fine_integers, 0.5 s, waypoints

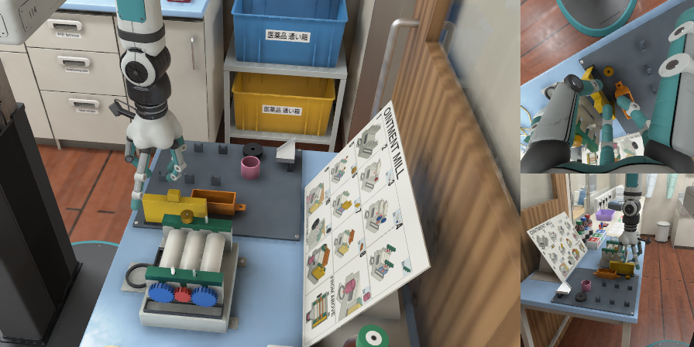R 372 -99 116, 0 0 -100, 99 16 0, 34, tips 0 -25 147, 113 -36 129, 14 20 147, -15 21 146, -112 -36 129. Base. Camera 617 -831 776, -4 75 -66, 100 8 4
37247,-9895,11631,-20294,-23941,25,3421,0,-2519,14698,11298,-3625,12918,1445,2022,14678,-1459,2064,14614,-11219,-3621,12941,0,0,0

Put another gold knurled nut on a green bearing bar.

36765,-9149,4249,-17846,-25854,-7,3445,0,-2516,14701,11302,-3618,12939,1434,2059,14600,-1444,2059,14617,-11228,-3617,12932,0,-1,0
